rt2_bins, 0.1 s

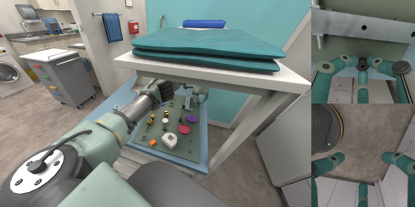R 234 -442 56, 0 0 -100, -3 -100 0, 70, tips 0 -43 147, 38 22 147, -37 21 147. L 692 121 36, 9 -6 -99, 59 81 1, 19, tips 0 16 147, 15 -9 146, -16 -9 146. Base. Head 34 40. Camera 95 45 476, 63 43 -65, 56 -83 0

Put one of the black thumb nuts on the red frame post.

0 128 128 128 128 128 128 129 128 128 128 128 128 128 128 128 128 118 145 135 113 135 143 249 128 128 128 128 128 128 128 128 128 128 128 128 128 128
